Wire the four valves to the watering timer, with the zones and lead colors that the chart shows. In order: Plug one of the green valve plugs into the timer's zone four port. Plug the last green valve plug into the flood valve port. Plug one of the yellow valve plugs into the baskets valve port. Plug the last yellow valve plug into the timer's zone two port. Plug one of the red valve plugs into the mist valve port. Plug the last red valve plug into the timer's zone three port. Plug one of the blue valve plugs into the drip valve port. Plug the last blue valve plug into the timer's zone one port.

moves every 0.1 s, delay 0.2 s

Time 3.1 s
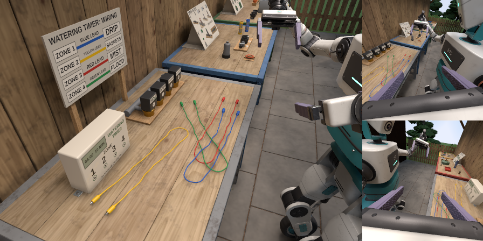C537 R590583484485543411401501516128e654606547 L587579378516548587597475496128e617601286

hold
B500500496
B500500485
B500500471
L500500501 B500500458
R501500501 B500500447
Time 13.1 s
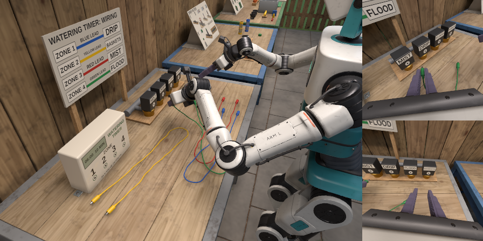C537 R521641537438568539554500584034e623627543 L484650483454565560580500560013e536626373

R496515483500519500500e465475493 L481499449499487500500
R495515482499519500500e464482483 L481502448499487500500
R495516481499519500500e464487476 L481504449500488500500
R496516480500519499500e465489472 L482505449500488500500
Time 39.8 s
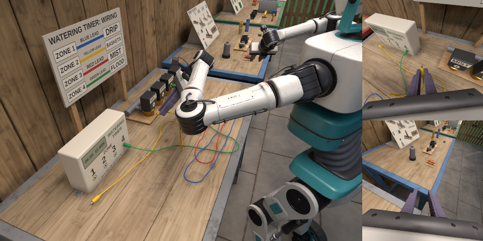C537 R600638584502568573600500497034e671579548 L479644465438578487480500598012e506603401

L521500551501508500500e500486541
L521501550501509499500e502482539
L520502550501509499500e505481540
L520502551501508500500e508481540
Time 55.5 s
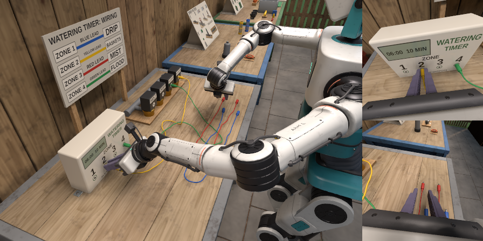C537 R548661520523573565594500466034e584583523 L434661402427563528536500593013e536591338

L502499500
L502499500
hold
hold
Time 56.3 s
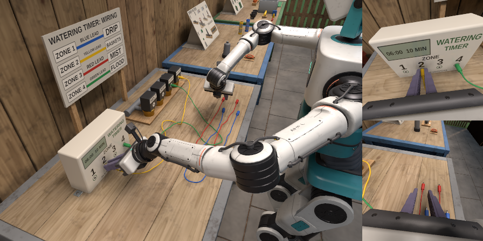C537 R549663524524573564594500465034e585581524 L434661402427562528536500593013e536591337

R506516517
R504513508
R502506503
hold
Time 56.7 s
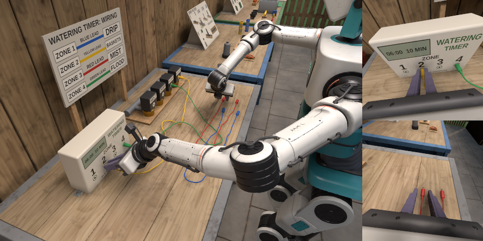C537 R552670531525573564593500464034e587584528 L434661402427562528536500593013e536591337

R500500500
R500500500500500500465 L500499500500500500514
hold
hold
hold
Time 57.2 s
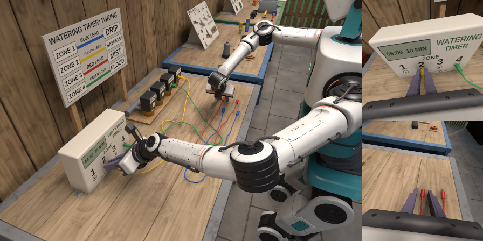C537 R552670531525573564593500464034e587584528 L434661402427562528536500593013e536591337

hold
hold
R500498500 L501500500500500500507
R499489500500498500500 L504495499
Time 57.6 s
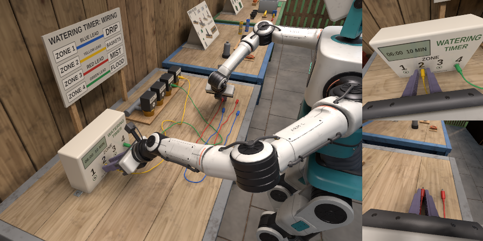C537 R552670531525573564593500464012e587584528 L434661402427562528536500593027e536591337

R498478500500495500500 L507487497
R492469496500490500500 L513476494
R486467492500486500500 L519470493
R485476491500487500500 L525472490499500497500
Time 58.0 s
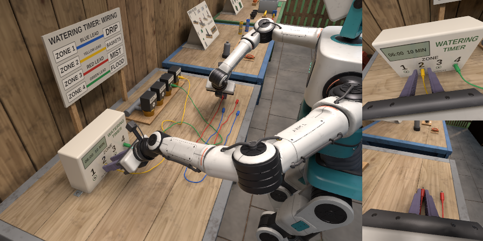C537 R551664531521573565595500469012e588578529 L436657402427562528536500593034e539589333

R488488492500490500500 L529478489498500495500e515485480
R493496496 L524486491498500495500
R497499499 L516493494499500496500
L508498497
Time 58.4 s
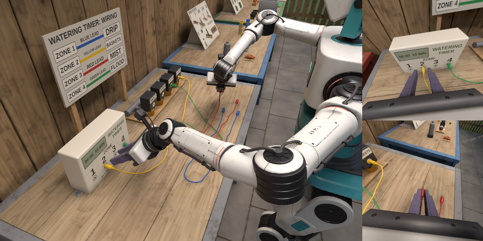C537 R545655527509573568599500487012e588573528 L448645397429565527536500593034e546584325

L502499499
hold
hold
R496498497500497500500 L508499505500503500500
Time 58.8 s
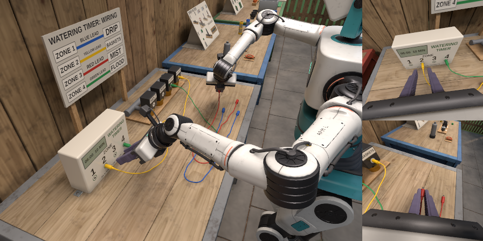C537 R545655527509573568599500487012e588573528 L451644396431567527536500593034e547583324

R490496494500493500500 L518498511500507500500
R483493489500489500500 L529496519500511500500
R477491485500486500500 L539495526500515500500
R473490483500483500500 L545495529500517500500
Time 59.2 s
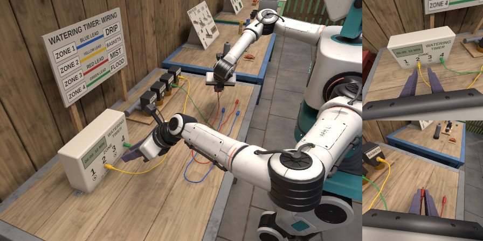C537 R541653524503573568600500497012e587572526 L458643401434567533545500589034e549583321

R472489482500482500500 L548495530500518499500
R472489481500481501500 L549495531500519499500
R471490481500481501500 L549494531500519500500
R471492480500482500500 L548495530500518500500
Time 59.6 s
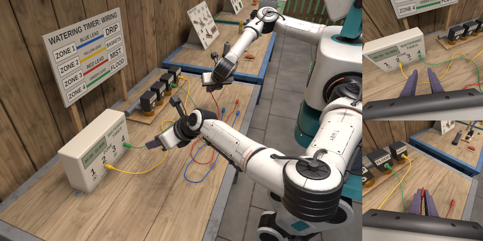C537 R528648516484573567597500523012e585569522 L479641414445567550567500574034e554583317

R470493479499482500500 L544496527500516499500
R469495479499481501500 L533497520500513499500
R470497478500481501500 L522498514500509499500
R470499477500481500500e496498491 L511499507
